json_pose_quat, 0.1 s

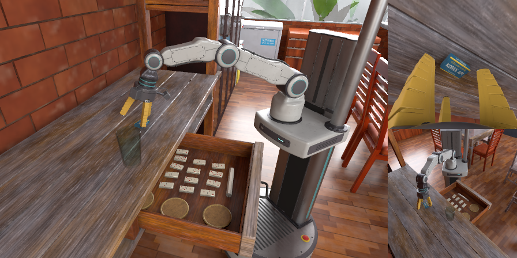R 690 -180 162, 31 -9 -95, 1 100 -9, 88. Camera 926 692 646, -42 -75 -51, -87 49 1
{"arm": {"position": [0.690, -0.180, 0.162], "rotation": [0.156, -0.004, 0.987, -0.045], "gripper": 0.088}}

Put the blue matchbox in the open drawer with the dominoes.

{"arm": {"position": [0.693, -0.180, 0.155], "rotation": [0.157, -0.004, 0.986, -0.046]}}
